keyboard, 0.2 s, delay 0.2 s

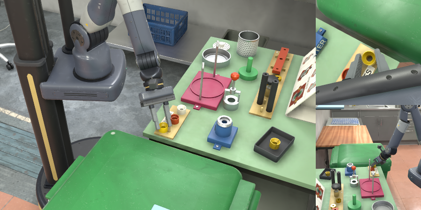R 18 885 990, 23 75 -62, -94 0 -35, 31. Base. Camera 1768, 0 63 78, 100 0 0

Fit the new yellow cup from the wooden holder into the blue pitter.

> r7 x4
